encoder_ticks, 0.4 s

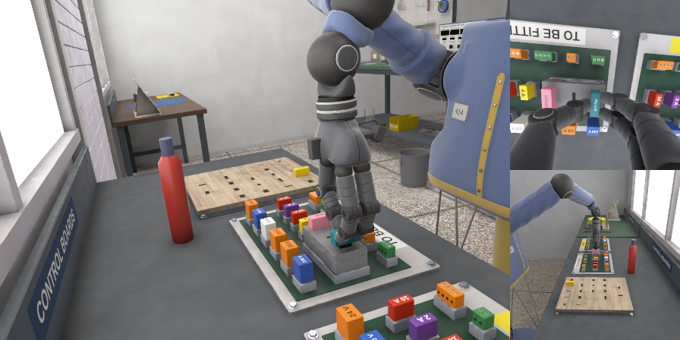R joints 125 -8 -109 87 -66 35 93, 674 299 1036, 0 4 -100, -7 100 4, 11, tips 0 -17 176, 15 17 178, -15 16 178. Torso joints 577. Base. Camera 932 838 1330, -21 -93 -30, -96 25 -11
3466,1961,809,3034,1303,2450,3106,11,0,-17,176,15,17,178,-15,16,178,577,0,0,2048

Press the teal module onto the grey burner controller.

3459,1960,807,3036,1305,2443,3108,0,0,9,163,15,-4,169,-15,-4,169,577,0,0,2048
